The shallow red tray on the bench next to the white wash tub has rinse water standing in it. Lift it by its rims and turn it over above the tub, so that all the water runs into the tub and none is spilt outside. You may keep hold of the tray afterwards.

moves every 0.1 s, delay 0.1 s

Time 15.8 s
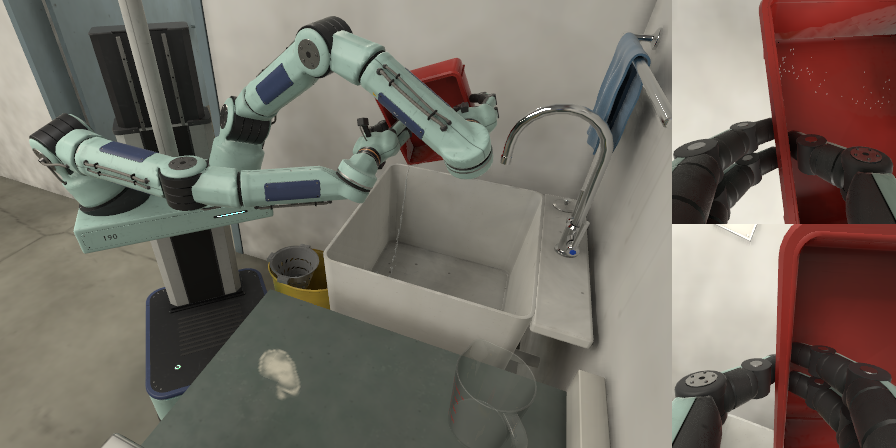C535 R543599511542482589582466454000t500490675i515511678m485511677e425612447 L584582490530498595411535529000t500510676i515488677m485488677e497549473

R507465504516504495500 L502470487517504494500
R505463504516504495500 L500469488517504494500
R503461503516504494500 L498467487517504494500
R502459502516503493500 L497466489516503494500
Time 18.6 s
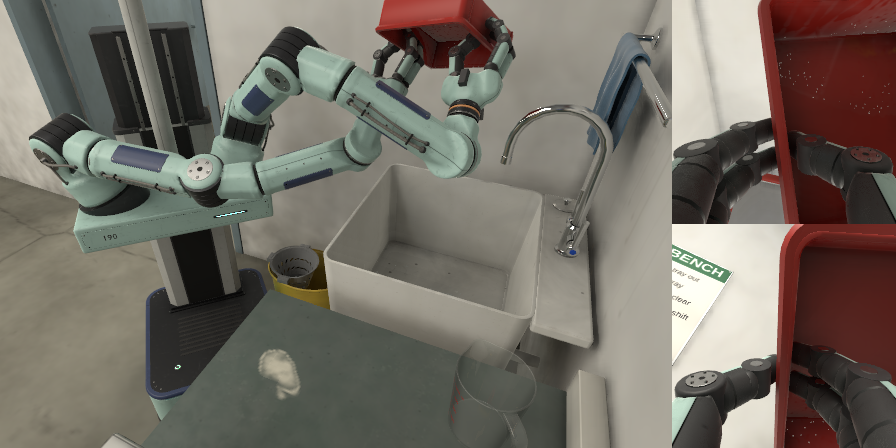C535 R544552510539427557570483431000t500490675i515511678m485511677e430617461 L580542477531439573423528557000t500510675i515488677m485489677e482552460

hold
hold
hold
hold
hold
hold
hold
hold
hold
hold
hold
hold
hold
hold
hold
hold
hold
hold
hold
hold
hold
hold
hold
hold
hold
hold
hold
hold
hold
hold
hold
hold
hold
hold
hold
hold
hold
hold
hold
hold
hold
hold
hold
hold
hold
hold
Ri500484493m500484494
hold
hold
hold
hold
hold
hold
hold
hold
hold
hold
hold
hold
hold
hold
hold
hold
hold
hold
hold
Lt500482490i500514494m500511495
hold
hold
hold
hold
hold
hold
hold
hold
hold
hold
hold
hold
hold
Rt500516492m500483492
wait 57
done
